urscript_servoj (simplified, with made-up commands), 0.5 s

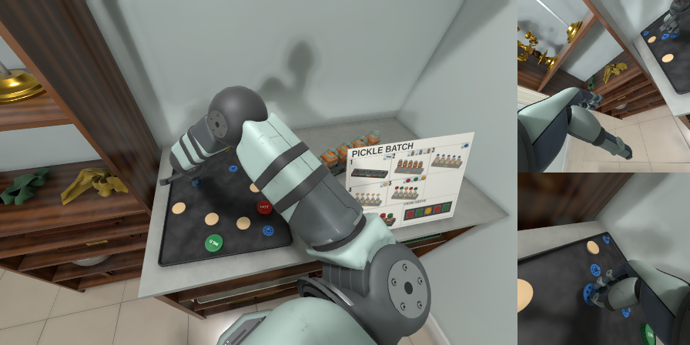R joints 120 -3 18 85 30 0 19, 620 -159 72, 0 1 -100, 93 -36 0, 5, tips 13 28 105, 20 45 106, 5 47 105, -9 35 51. L joints 170 54 55 137 73 -17 -11, 379 230 321, 0 0 -100, -100 0 0, 81, tips 13 10 103, 18 -89 104, 3 -89 105, -11 -90 102. Torso joints 708. Base. Head -39 49. Camera 115 -48 639, 51 -41 -75, -63 -78 0
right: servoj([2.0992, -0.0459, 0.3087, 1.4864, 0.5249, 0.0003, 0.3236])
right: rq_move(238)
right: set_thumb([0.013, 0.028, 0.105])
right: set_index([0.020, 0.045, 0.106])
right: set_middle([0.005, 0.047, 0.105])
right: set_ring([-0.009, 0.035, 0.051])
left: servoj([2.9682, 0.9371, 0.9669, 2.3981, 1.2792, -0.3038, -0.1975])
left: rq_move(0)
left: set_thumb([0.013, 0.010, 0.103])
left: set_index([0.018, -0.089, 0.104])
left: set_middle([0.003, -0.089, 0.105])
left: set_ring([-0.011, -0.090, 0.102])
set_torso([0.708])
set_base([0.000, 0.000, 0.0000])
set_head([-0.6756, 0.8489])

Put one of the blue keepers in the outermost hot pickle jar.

right: servoj([2.2131, 0.0556, 0.2932, 1.6760, 0.7188, -0.0262, 0.6031])
right: rq_move(255)
right: set_thumb([0.013, 0.034, 0.103])
right: set_index([0.019, 0.041, 0.105])
right: set_middle([0.005, 0.044, 0.104])
set_head([-0.6744, 0.8487])
